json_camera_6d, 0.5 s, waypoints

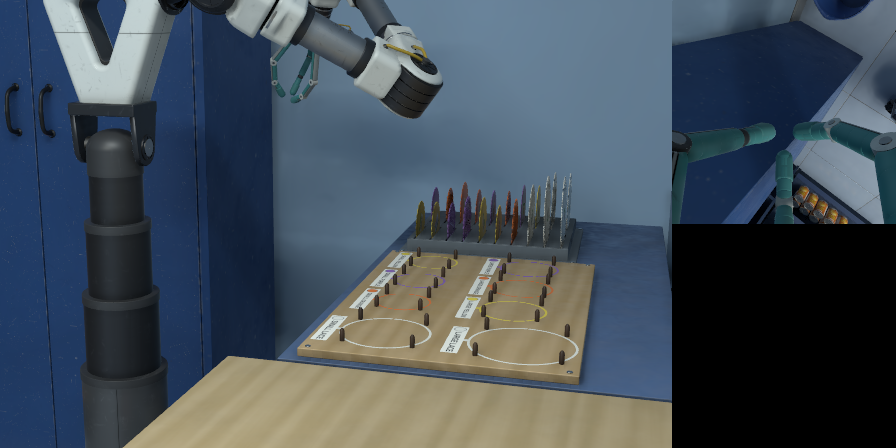R -101 -288 2160, -29 72 63, -39 51 -77, 19, tips 0 -15 200, 14 8 200, -14 8 200. Base. Camera 1300, 0 -98 -22
{"arm": {"position": [-0.101, -0.288, 2.160], "rotation": [0.871, 0.471, -0.138, -0.395, 0.505, -0.768], "gripper": 0.019, "thumb": [0.000, -0.015, 0.200], "index": [0.014, 0.008, 0.200], "middle": [-0.014, 0.008, 0.200]}, "base": [0.000, 0.000, 0.000]}

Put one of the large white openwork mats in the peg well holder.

{"arm": {"position": [0.061, -0.276, 2.151], "rotation": [0.978, 0.184, 0.095, -0.093, 0.803, -0.589], "gripper": 0.018, "thumb": [0.000, -0.015, 0.200], "index": [0.013, 0.008, 0.200], "middle": [-0.013, 0.008, 0.200]}, "base": [0.000, 0.000, 0.000]}
